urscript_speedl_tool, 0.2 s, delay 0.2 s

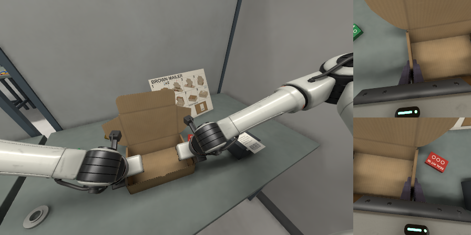R 45 439 319, -14 88 44, 95 -1 31, 9. L -182 439 242, -14 88 44, 95 -1 32, 8. Base. Camera 1277, 0 59 81, 100 0 0

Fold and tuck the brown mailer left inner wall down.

speedl(in_tool([0.035, -0.004, -0.104, 0.02, -0.13, 0.00]), a=5) # right
rq_move(189) # right
speedl(in_tool([0.000, 0.000, 0.000, 0.00, 0.00, 0.00]), a=5) # left
rq_move(239) # left
set_base([0.000, 0.000, 0.00])
